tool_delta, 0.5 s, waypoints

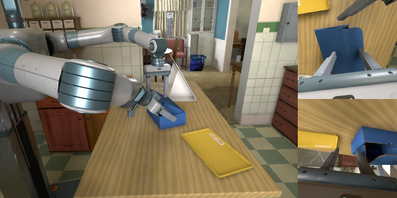R 84 412 781, 62 67 41, -44 -14 89, 60. L 31 373 927, -4 100 -1, -95 -4 -31, 82. Base. Camera 523, -1 39 92, 100 3 0

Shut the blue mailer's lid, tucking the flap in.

R477488521485529510500 L500500501500500500499 B500500500
